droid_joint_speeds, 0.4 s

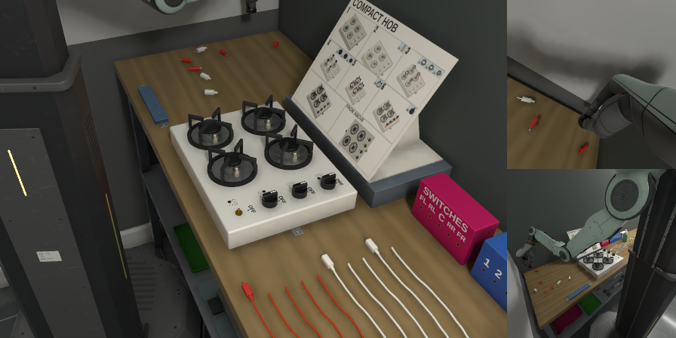R joints 53 43 65 34 -92 -62, 580 -461 962, 0 0 -100, 97 26 0, 0, tips 19 41 148, 22 64 150, 8 54 76, -13 51 67. Torso joints 677. Base. Camera -912 -391 1559, 77 -4 -64, -5 -100 1

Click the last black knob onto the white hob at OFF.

[0.00, 0.02, 0.04, 0.00, -0.05, 0.03, 1.00, 0.000, 0.000, 0.000, 0.000, 0.000, 0.000, 0.000, 0.000, 0.000, 0.000, 0.000, 0.000, 0.000, 0.000, 0.000, 0.000]
